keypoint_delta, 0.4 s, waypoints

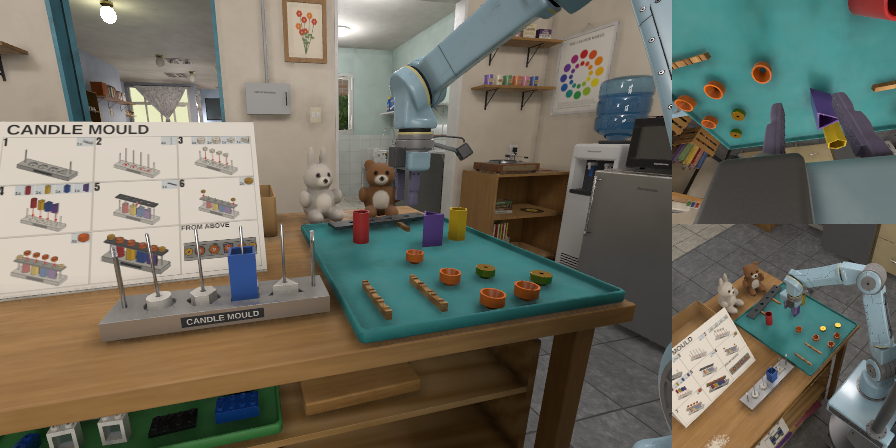R 141 110 608, 0 100 -1, -22 0 98, 48. Base. Camera 232, 0 25 97, 100 1 0

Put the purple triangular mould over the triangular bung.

R563518552501500500501500500 B500500500
